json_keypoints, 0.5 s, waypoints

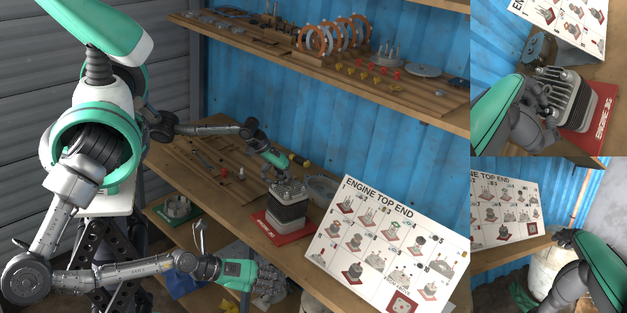R 383 -293 166, 51 29 -81, 84 -38 39, 96, tips 15 -21 118, 21 115 119, 4 116 120, -12 116 116, -28 111 97. L 515 129 164, 0 2 -100, -95 30 0, 9, tips 18 -30 106, 18 -64 107, 6 -43 73, -10 -41 63, -22 -40 57. Base. Camera 184 -1098 1038, 13 84 -52, 99 -12 5
{"right": {"points": [322.4, -327.1, 263.1, 334.4, -270.8, 142.9, 431.9, -314.6, 188.1], "thumb": [15.5, -20.7, 118.1], "index": [21.4, 115.3, 118.7], "middle": [3.7, 115.7, 120.1], "ring": [-12.2, 115.6, 116.5], "little": [-27.7, 111.4, 97.2]}, "left": {"points": [514.3, 127.2, 284.1, 501.0, 133.7, 164.1, 528.3, 125.1, 164.1], "thumb": [17.7, -30.0, 106.0], "index": [17.7, -63.8, 107.4], "middle": [6.3, -43.3, 73.5], "ring": [-10.0, -41.3, 63.2], "little": [-22.0, -40.3, 57.3]}, "base": [0.0, 0.0, 0.000]}

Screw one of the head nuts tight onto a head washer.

{"right": {"points": [322.4, -327.1, 263.1, 334.6, -270.9, 143.0, 431.7, -314.5, 188.0], "thumb": [15.5, -20.9, 118.0], "index": [21.4, 115.4, 118.7], "middle": [3.8, 115.9, 119.6], "ring": [-12.1, 115.4, 116.9], "little": [-27.9, 113.3, 96.4]}, "left": {"points": [516.7, 126.5, 287.8, 501.1, 131.7, 168.0, 529.6, 125.5, 167.6], "thumb": [17.6, -29.8, 106.0], "index": [17.7, -64.5, 107.4], "middle": [6.3, -43.6, 73.4], "ring": [-10.0, -40.3, 65.5], "little": [-21.1, -39.3, 59.4]}}
